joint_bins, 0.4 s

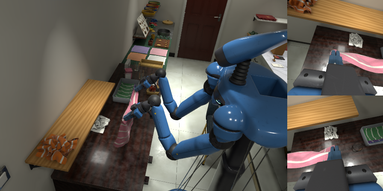R joints 22 26 129 17 -111 -10, 570 -352 368, 71 0 -70, 0 -100 0, 2. L joints -35 31 119 -25 -109 18, 571 -21 369, 71 -1 -71, 0 -100 0, 2. Torso joints 789. Base. Camera 363 967 1247, 9 -82 -57, -98 -17 7

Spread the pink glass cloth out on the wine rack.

119 144 95 118 139 127 4 142 142 98 140 139 127 10 128 128 128 128
